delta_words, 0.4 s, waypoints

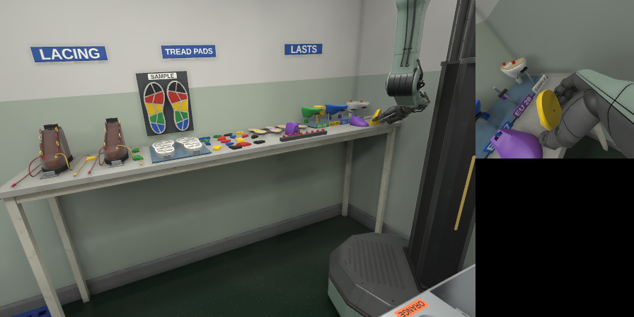R 809 259 1384, -61 51 61, 76 14 64, 74, tips 19 10 149, 31 102 150, 8 102 150, -13 48 80. Base. Camera 1111, -2 31 95, 100 7 0

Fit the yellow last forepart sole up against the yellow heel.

R down 1 tipaway 1 cw 1 tipleft 1 close 2t500502500i500499500m500498499r500500499 B500500500
